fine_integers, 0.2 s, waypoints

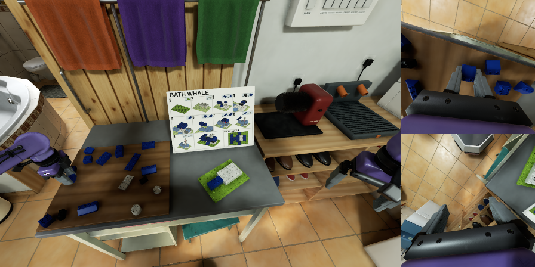R 351 -376 237, 0 0 -100, 50 86 0, 94. L 436 574 43, 0 0 -100, 95 31 0, 30. Base. Camera 132 6 640, 71 5 -70, 7 -100 0
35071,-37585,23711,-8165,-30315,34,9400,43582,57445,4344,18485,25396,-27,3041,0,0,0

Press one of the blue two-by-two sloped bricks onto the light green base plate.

35041,-37614,23710,-8164,-30318,29,9400,45397,47607,8555,19789,24477,-57,0,0,-1,-7
